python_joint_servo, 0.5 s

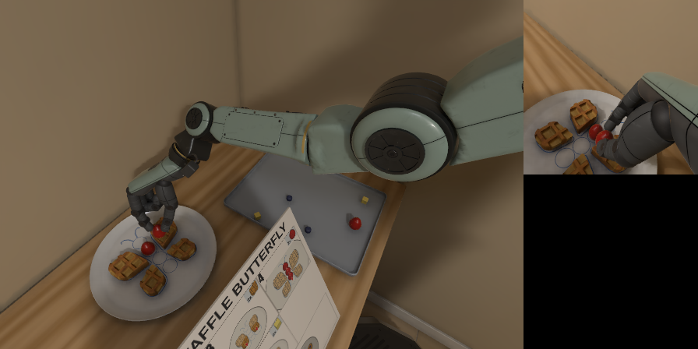R joints -25 38 36 44 -57 -41, 601 423 81, -33 23 -91, 57 82 0, 6, tips 20 38 149, 21 73 151, 8 53 80, -13 51 71. Torso joints 839. Base. Camera 217 390 593, 57 -36 -74, -52 -85 2
arm.servo_j([-0.444, 0.670, 0.634, 0.764, -1.002, -0.710])
arm.gripper.move(0.006)
arm.move_thumb(0.020, 0.038, 0.149)
arm.move_index(0.021, 0.073, 0.151)
arm.move_middle(0.008, 0.053, 0.080)
arm.move_ring(-0.013, 0.051, 0.071)
torso.move(0.839)
base.move(0.000, 0.000, 0.000)

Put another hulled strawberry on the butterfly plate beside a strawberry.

arm.servo_j([-0.469, 0.636, 0.685, 0.751, -0.994, -0.676])
arm.gripper.move(0.000)
arm.move_thumb(0.020, 0.044, 0.148)
arm.move_index(0.022, 0.067, 0.149)
